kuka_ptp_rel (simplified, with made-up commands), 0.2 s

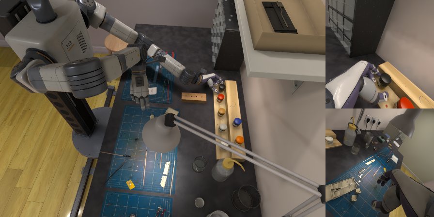R joints 117 15 -119 112 96 -96 161, 458 -107 202, 0 0 -100, 31 -95 0, 50, tips 15 15 124, 24 79 125, 6 79 125, -10 40 66, -21 39 60. L joints 49 12 -53 48 -20 -49 149, 816 196 28, 79 -28 -54, -33 -94 0, 33, tips 15 -14 124, 15 -79 125, 6 -44 74, -10 -40 66, -21 -39 60. Torso joints 661. Base. Camera 657 -608 958, -12 53 -84, 97 23 0

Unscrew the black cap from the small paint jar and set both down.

R: PTP_REL {A1 -0.04, A2 -0.01, A3 -0.03, A4 -0.10, A5 -0.03, A6 0.02, A7 -0.10}
R: GRIP(49.9)
L: PTP_REL {A1 0.28, A2 -0.46, A3 -0.01, A4 -1.19, A5 -0.23, A6 0.61, A7 0.26}
L: GRIP(32.7)
